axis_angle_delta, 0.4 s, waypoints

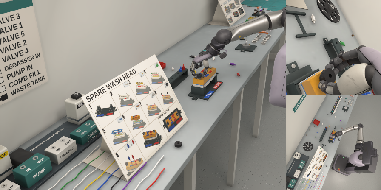R 473 -191 103, 0 0 -100, 93 37 0, 19, tips 13 25 104, 20 56 105, 5 56 105, -8 37 47. Base. Camera -52 1092 711, 49 -75 -45, -85 -53 -5

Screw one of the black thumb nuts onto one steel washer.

position: -0.1 0.1 -0.1; rotation: 0.00 0.01 -1.00 38.7; gripper: 0.4; thumb: 0.2 1.3 -0.3; index: -0.1 -0.7 -0.1; middle: 0.0 -0.6 -0.2; ring: 0.0 -0.2 0.1
base: 0.0 0.1 0.0
